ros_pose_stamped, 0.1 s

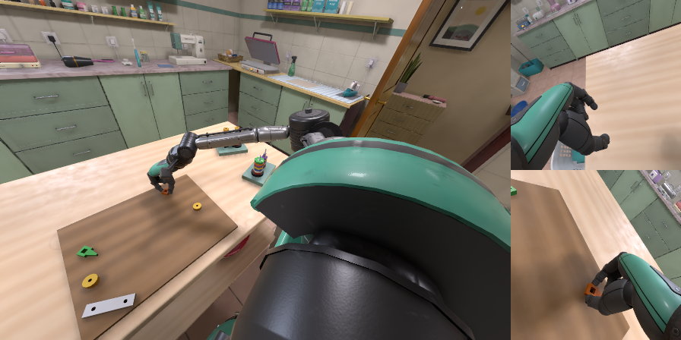R 536 -313 824, 0 0 -100, 93 36 0, 7, tips 15 31 125, 15 64 126, 7 44 69, -9 40 61, -20 39 55. L 549 303 1001, 0 -26 -97, -100 0 0, 31, tips 15 -15 124, 15 -79 125, 6 -44 74, -10 -40 66, -21 -39 60. Base. Head -61 36. Camera 102 -76 1295, 31 -71 -63, -87 -49 12
right_pose: {position: {x: 0.5362, y: -0.3132, z: 0.8236}, orientation: {x: -0.566, y: -0.825, z: 0.000, w: 0.002}}
right_gripper: {position: 0.0072}
right_thumb: {thumb_x: 0.0150, thumb_y: 0.0315, thumb_z: 0.1254}
right_index: {index_x: 0.0150, index_y: 0.0638, index_z: 0.1261}
right_middle: {middle_x: 0.0068, middle_y: 0.0436, middle_z: 0.0688}
right_ring: {ring_x: -0.0094, ring_y: 0.0400, ring_z: 0.0606}
right_little: {little_x: -0.0205, little_y: 0.0388, little_z: 0.0551}
left_pose: {position: {x: 0.5493, y: 0.3029, z: 1.0007}, orientation: {x: 0.702, y: -0.701, z: 0.092, w: 0.091}}
left_gripper: {position: 0.0309}
left_thumb: {thumb_x: 0.0147, thumb_y: -0.0152, thumb_z: 0.1241}
left_index: {index_x: 0.0153, index_y: -0.0785, index_z: 0.1250}
left_middle: {middle_x: 0.0063, middle_y: -0.0435, middle_z: 0.0743}
left_ring: {ring_x: -0.0096, ring_y: -0.0404, ring_z: 0.0655}
left_little: {little_x: -0.0212, little_y: -0.0393, little_z: 0.0595}
base: {forward: 0.0000, left: 0.0000, turn_left: 0.000}
head: {pan: -1.063, tilt: 0.624}

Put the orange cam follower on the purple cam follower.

right_pose: {position: {x: 0.5355, y: -0.3137, z: 0.8267}, orientation: {x: -0.555, y: -0.832, z: 0.000, w: 0.002}}
right_gripper: {position: 0.0000}
right_thumb: {thumb_x: 0.0159, thumb_y: 0.0408, thumb_z: 0.1232}
right_index: {index_x: 0.0162, index_y: 0.0549, index_z: 0.1239}
right_middle: {middle_x: 0.0068, middle_y: 0.0436, middle_z: 0.0663}
right_ring: {ring_x: -0.0099, ring_y: 0.0410, ring_z: 0.0592}
right_little: {little_x: -0.0205, little_y: 0.0398, little_z: 0.0542}
left_pose: {position: {x: 0.5496, y: 0.3027, z: 1.0006}, orientation: {x: 0.702, y: -0.701, z: 0.092, w: 0.091}}
left_gripper: {position: 0.0312}
left_middle: {middle_x: 0.0063, middle_y: -0.0435, middle_z: 0.0744}
left_ring: {ring_x: -0.0096, ring_y: -0.0405, ring_z: 0.0656}
left_little: {little_x: -0.0212, little_y: -0.0395, little_z: 0.0593}
base: {forward: 0.0000, left: -0.0001, turn_left: 0.000}
head: {pan: -1.060, tilt: 0.623}
